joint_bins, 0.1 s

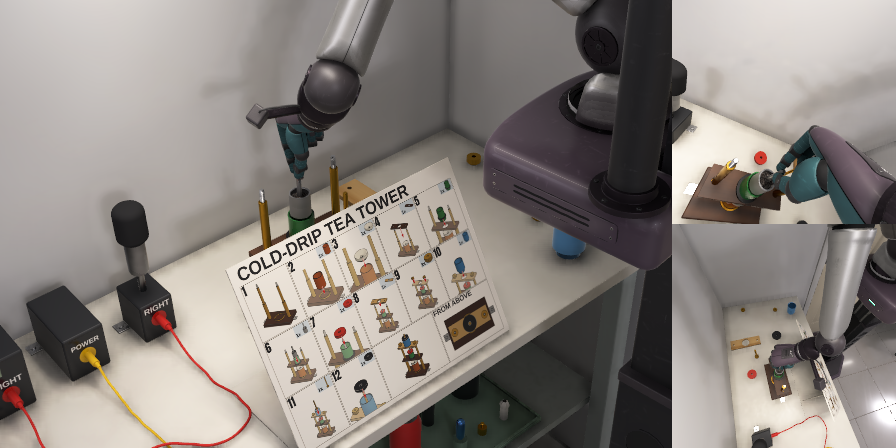R joints -1 58 31 112 63 -52 -38, 514 151 270, 5 -1 -100, 94 -35 5, 0, tips 16 36 124, 16 54 126, 6 44 64, -10 42 58, -21 41 52. Torso joints 935. Base. Camera -546 1045 1170, 60 -55 -59, -70 -71 -5

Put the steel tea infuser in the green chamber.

128 129 128 127 127 128 128 0 128 128 128 128 128 128 128 128 128 128 128 128 128 128 128 128 128 128 128
